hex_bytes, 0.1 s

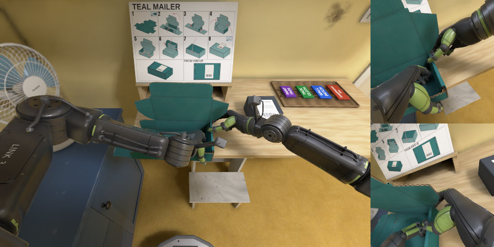R 100 481 413, -86 51 1, 15 22 96, 44, tips 20 18 124, 24 76 126, 6 78 126, -10 41 66, -22 39 59. L 66 528 328, 35 94 2, -2 2 -100, 69, tips 15 -4 124, 21 -89 126, 4 -87 125, -12 -83 121, -27 -85 109. Base. Head 0 49. Camera 1410, 0 75 66, 100 0 0

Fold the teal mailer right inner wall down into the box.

7F37FD7E774483188288380080080080080080080E7FA8038008008008008008008008008008008008004C9800800800800800800800800800800800800800800800800800800800800
